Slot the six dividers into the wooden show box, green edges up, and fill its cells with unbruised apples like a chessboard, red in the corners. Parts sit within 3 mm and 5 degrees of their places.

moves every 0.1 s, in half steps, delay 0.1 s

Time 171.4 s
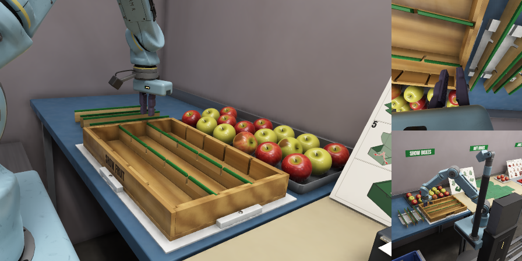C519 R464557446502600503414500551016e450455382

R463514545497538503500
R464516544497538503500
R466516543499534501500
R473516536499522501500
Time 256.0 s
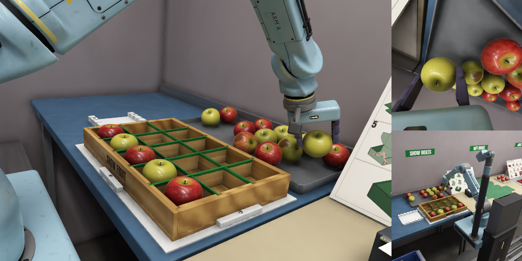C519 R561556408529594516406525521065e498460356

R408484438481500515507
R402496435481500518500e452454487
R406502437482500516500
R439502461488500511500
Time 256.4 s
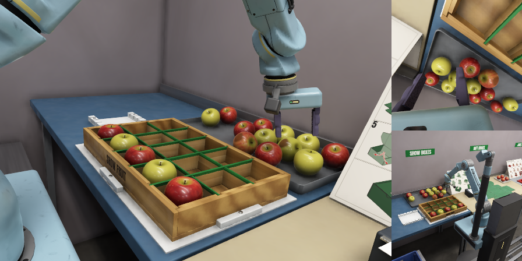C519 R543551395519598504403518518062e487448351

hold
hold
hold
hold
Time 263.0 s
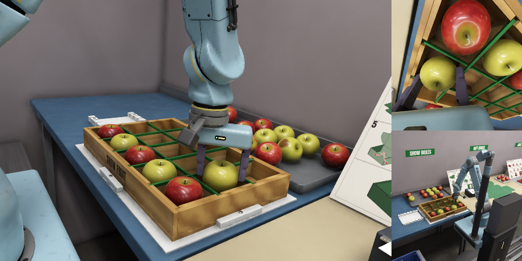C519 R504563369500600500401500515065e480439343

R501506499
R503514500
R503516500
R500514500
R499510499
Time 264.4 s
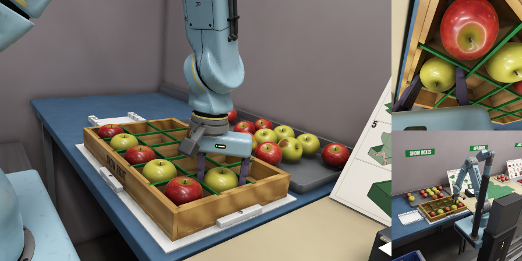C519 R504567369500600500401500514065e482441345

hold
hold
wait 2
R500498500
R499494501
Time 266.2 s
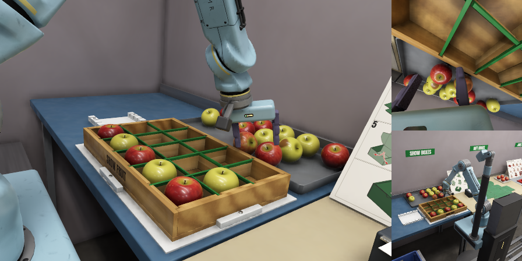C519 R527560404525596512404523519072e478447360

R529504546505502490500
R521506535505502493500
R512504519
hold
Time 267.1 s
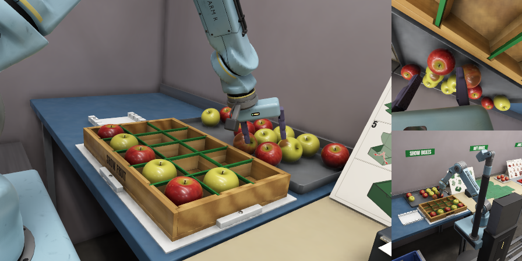C519 R533561413532594515407528521072e478453368

R517542506
R514538506
R511528503
R510516502
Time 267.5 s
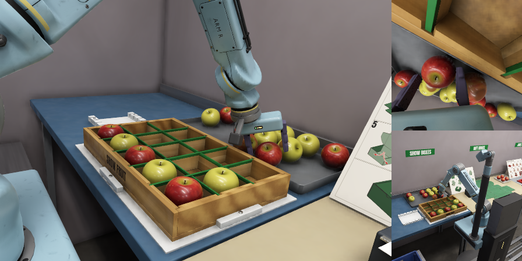C519 R536570415532594515406528521072e482459371

hold
hold
R500500500500500500491
hold
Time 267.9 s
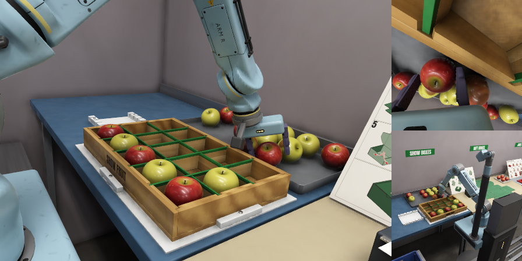C519 R537571415532594515406528521071e483460372

R500500500
R499500499500500500495
hold
R500500500
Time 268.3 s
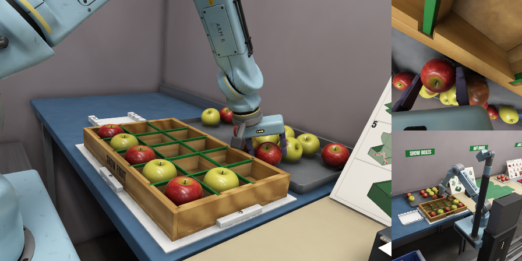C519 R537571415532594515407528521064e483460372

hold
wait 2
R500480500
R497458500499498501500
R489430494493498504500
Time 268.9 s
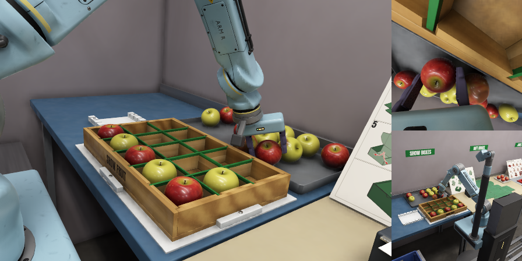C519 R537568415531594515406528521064e483459371

R477416484485500511500
R452428468482500516500
R430452453481500518500
R416476447479500519500
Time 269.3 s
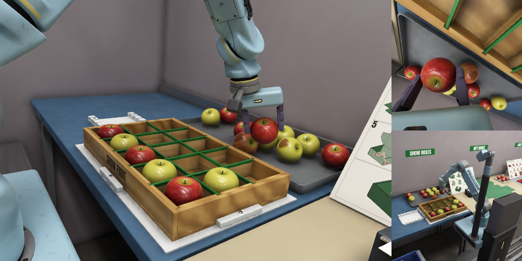C519 R529553410523597505404522518064e478450363

R409492443477500519500
R410500441477500519500
R409500443479500519500
R409506443479500519500
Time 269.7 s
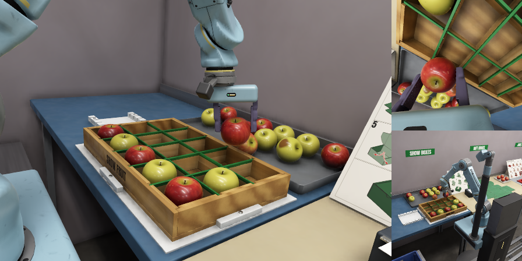C519 R510551397510599490402511516064e471443359

R413518444478500518500
R429532456481500515500
R450544470488500511500
R475546485494500505500
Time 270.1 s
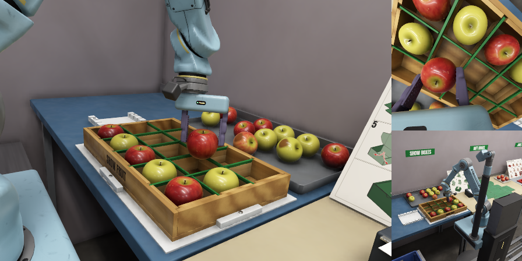C519 R493556387498597476401502515064e467441358

R490540493
R497524497
hold
R500500500500500500500
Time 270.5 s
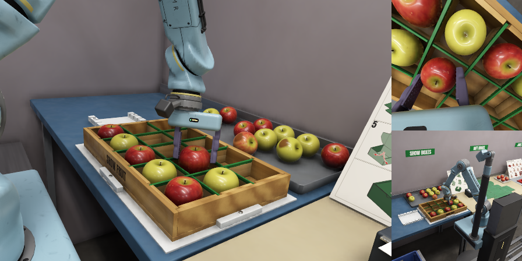C519 R491563385496597475401500515064e469445363

hold
hold
hold
R500506500
R501514501
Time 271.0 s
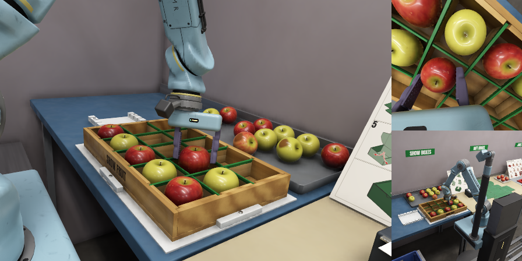C519 R491564385496597475401500515064e469445363

R501516501
R500514500
R500510500
R500506500
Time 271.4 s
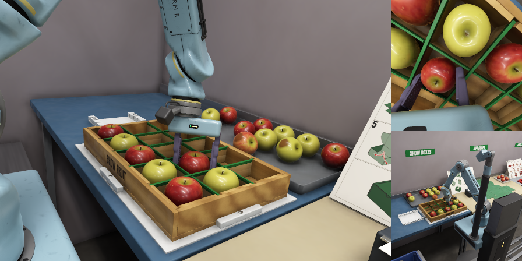C519 R491567385496597475401500515064e471447365

hold
hold
R500500500
R501500501
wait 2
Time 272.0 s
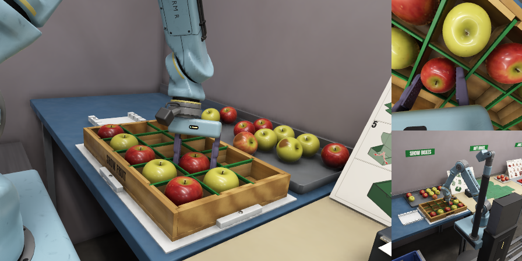C519 R491567386496597474401500515064e471447365

hold
R500500500500500500510
R500500500500500500504
hold
hold
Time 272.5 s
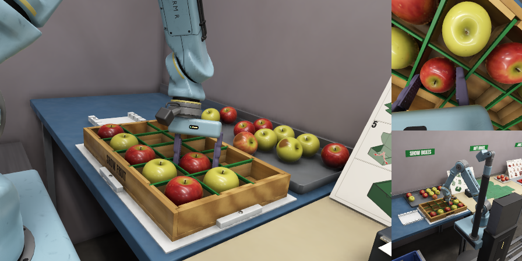C519 R492567386496597474401500515068e471447365

hold
hold
hold
hold
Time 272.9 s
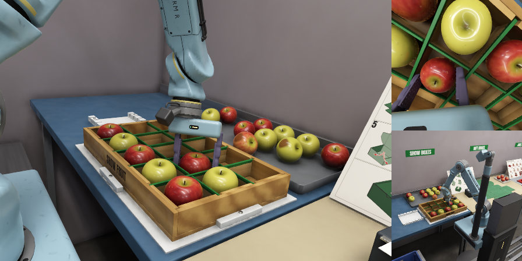C519 R492567386496597474401500515068e471447365

hold
R497498500
R497494500
R499478499
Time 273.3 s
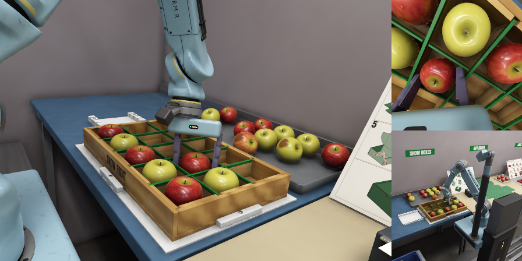C519 R491567386496597474401500515068e471447365

R503460503
R520456525506502497500
R541464550512502492504
R558480572517502487500
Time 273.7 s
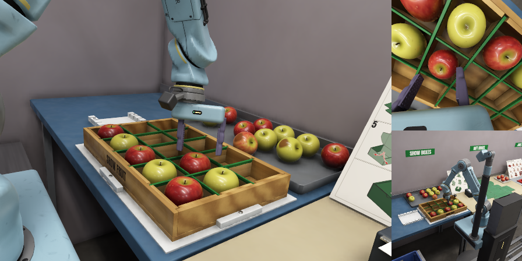C519 R494559389498597477401501516068e469443361

R568494585522504485500
R574502589523504484500
R576502591525504483500
R574500592526504481500
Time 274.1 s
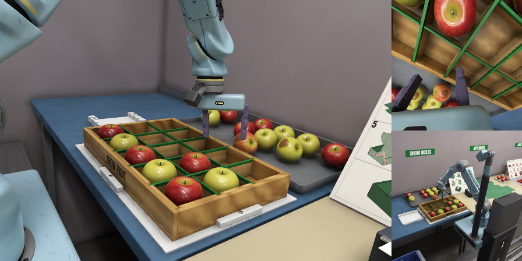C519 R509557407509599493402510519072e472447364

R576500591526504481500
R574502589525504480500
R573504588523504481500
R563508580520504484500
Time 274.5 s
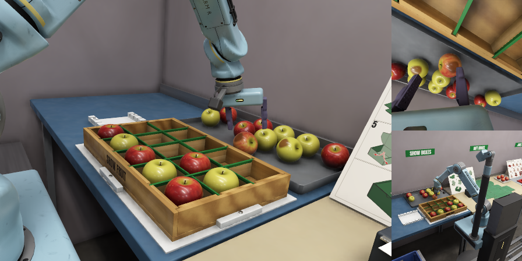C519 R525557427522597510405519524072e476454370

R557512567519504485500
R542516551513502491500
R530518538
R516514520
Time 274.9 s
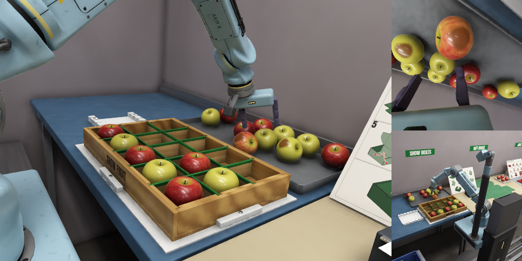C519 R536560440530593520407524529072e480463377

hold
R501500499501500499500
R500500500
hold
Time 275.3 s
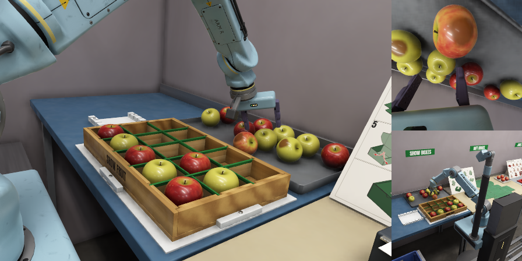C519 R537561442531593521407524529072e481466378

hold
hold
R506514503
R512530508
R515542510
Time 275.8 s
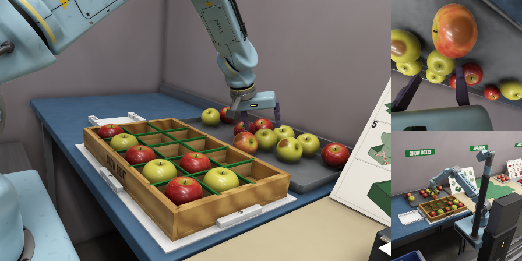C519 R537562442531593521407524529072e482467379

R514542509
R511528506
R510514502
hold
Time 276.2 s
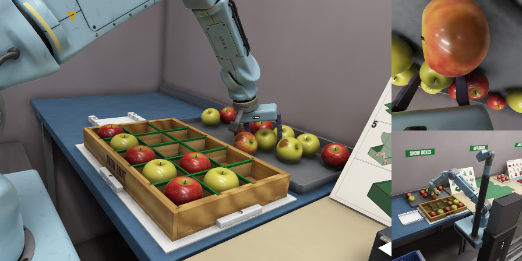C519 R540570444531593521407524529072e485474382

hold
R500500500500500500490
R500500500
hold
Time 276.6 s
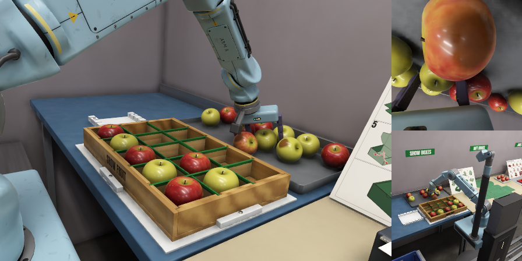C519 R541570444531593521407524529072e485474382

hold
hold
R499500501500500500496
hold
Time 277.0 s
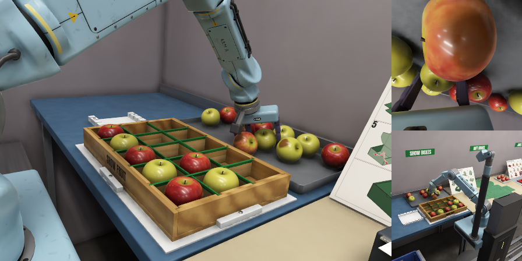C519 R541571444531593521407524529065e485474382

R500500500
hold
R500496500
R500476500
R499450499
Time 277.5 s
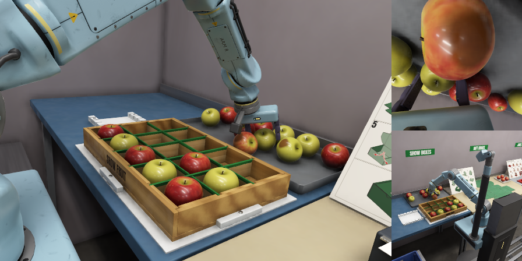C519 R541570444531593521407524529065e485474382

R485424490493498504500
R467412479487498509500
R442428461485496514500
R417458446482496516500
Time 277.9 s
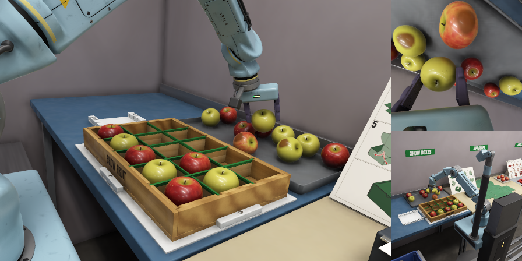C519 R536554441526595516406522527065e482465377

R403482437481496515500
R402494435481496515500
R403500434481496515500
R401502434481496515500
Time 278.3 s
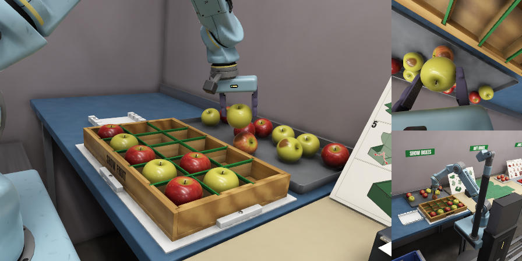C519 R519550429517598505404515522065e474453371

R399500435481496515500
R401500434481496515500
R401506434481496515500
R406514437483496513500
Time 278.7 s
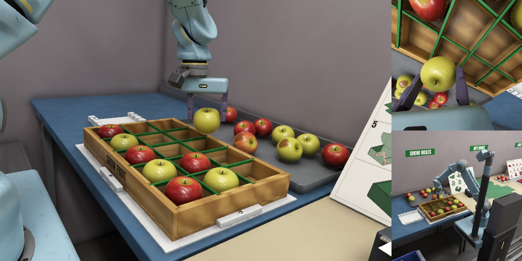C519 R495550413505599491402506517065e466445365

R420532446484496512500
R442548461487498509500
R467554479491500505500
R486546491
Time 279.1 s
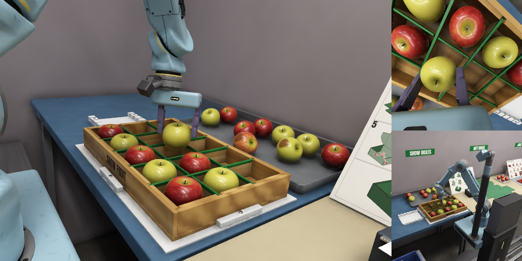C519 R480558403497598480401500515065e462444366

R496526496
R499510499
R500500500
hold
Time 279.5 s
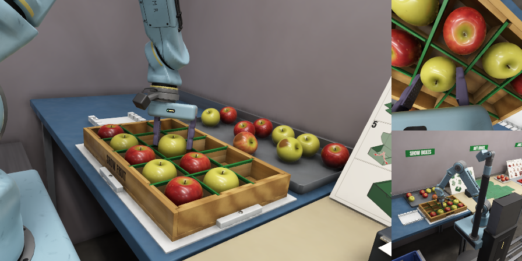C519 R479564402497598480401500515065e463447369

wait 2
R501506501
R501512501
R503514500
R503514500
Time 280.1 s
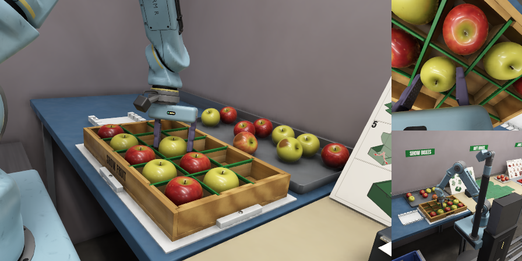C519 R479565403497598480401500515065e464448370

R500510500
R500506500
hold
hold
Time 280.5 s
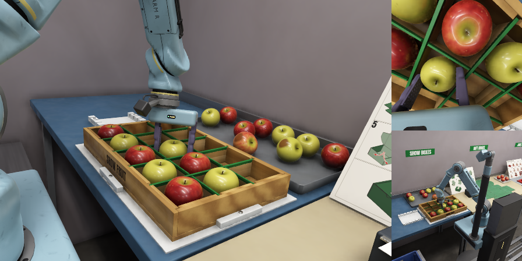C519 R479567403497598480401500515065e464449371

R500500500
hold
R501500501
hold
R500500500500500500510
R500500500500500500504
hold
